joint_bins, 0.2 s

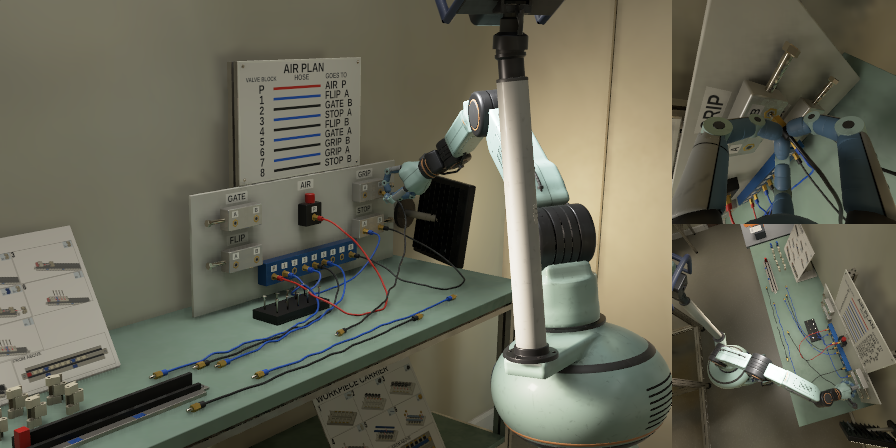R joints 40 44 68 75 38 86, 676 -393 208, 83 2 -56, -56 -2 -83, 8, tips 0 -11 129, 12 5 132, -11 4 132. Torso joints 275. Base. Camera -790 1548 659, 63 -74 -21, -76 -65 1

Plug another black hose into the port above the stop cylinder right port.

128 128 126 125 128 131 0 128 128 128 128 128 128 128 128 128 128 128 128 128
